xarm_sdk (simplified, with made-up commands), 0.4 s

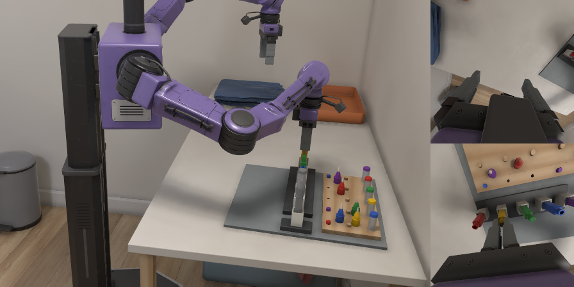R 550 -161 934, 0 0 -100, -31 -95 0, 10. L 501 242 1102, 0 0 -100, 0 -100 0, 94. Base. Camera 115 -1522 1506, 11 92 -38, 99 -11 4
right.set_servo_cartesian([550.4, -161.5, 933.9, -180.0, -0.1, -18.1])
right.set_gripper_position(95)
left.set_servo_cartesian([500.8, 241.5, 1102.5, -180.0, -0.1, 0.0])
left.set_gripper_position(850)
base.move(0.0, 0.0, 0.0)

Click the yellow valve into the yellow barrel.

right.set_servo_cartesian([550.6, -161.4, 926.6, -180.1, 0.1, -18.1])
right.set_gripper_position(4)
left.set_servo_cartesian([501.4, 241.4, 1102.0, -180.0, 0.0, 0.0])
base.move(0.1, 0.0, 0.0)
